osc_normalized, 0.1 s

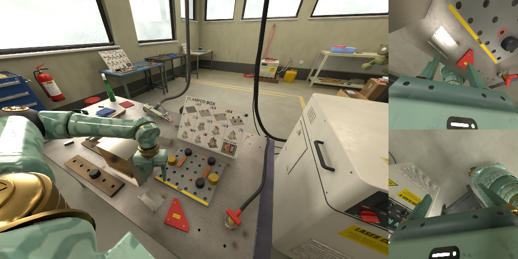R 267 -480 252, -1 0 -100, -91 42 1, 110. L 313 341 142, -18 -14 -98, 58 -82 1, 64. Base. Head 33 37. Camera 151 48 606, 67 44 -60, 55 -84 0

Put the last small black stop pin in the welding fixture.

[0.000, 0.000, 0.000, 0.000, 0.000, 0.000, -1.00, -0.088, 0.147, 0.060, 0.013, -0.021, -0.055, -0.17, 0.000, 0.000, 0.000, 0.000, 0.000]
